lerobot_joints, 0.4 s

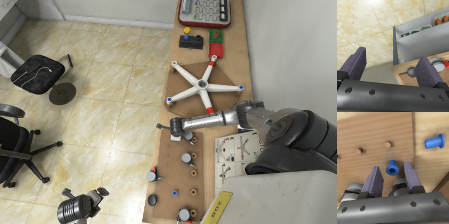R joints 4 38 -48 92 30 -68 10, 312 -265 54, 0 0 -100, 52 -86 0, 42. L joints 7 26 -31 102 26 -94 33, 393 217 168, 0 0 -100, 0 -100 0, 94. Torso joints 626. Base. Head -52 66. Camera 197 -47 952, 25 -32 -91, -79 -62 0
{"right_j1.pos": 4.2, "right_j2.pos": 37.9, "right_j3.pos": -48.4, "right_j4.pos": 92.0, "right_j5.pos": 30.0, "right_j6.pos": -67.5, "right_j7.pos": 10.2, "right_grip.pos": 45, "left_j1.pos": 7.4, "left_j2.pos": 25.8, "left_j3.pos": -31.0, "left_j4.pos": 101.6, "left_j5.pos": 25.9, "left_j6.pos": -94.0, "left_j7.pos": 32.9, "left_grip.pos": 100, "t1.pos": 625.8, "forward.pos": 0.0, "left.pos": 0.0, "turn_left.pos": 0.0, "pan.pos": -52.0, "tilt.pos": 66.0}

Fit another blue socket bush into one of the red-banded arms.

{"right_j1.pos": 4.3, "right_j2.pos": 37.3, "right_j3.pos": -48.5, "right_j4.pos": 90.4, "right_j5.pos": 29.9, "right_j6.pos": -66.6, "right_j7.pos": 9.8, "right_grip.pos": 4, "left_j1.pos": 7.4, "left_j2.pos": 25.7, "left_j3.pos": -31.0, "left_j4.pos": 101.5, "left_j5.pos": 25.9, "left_j6.pos": -94.0, "left_j7.pos": 32.9, "left_grip.pos": 100, "t1.pos": 625.8, "forward.pos": 0.1, "left.pos": 0.0, "turn_left.pos": 0.0, "pan.pos": -51.9, "tilt.pos": 66.0}
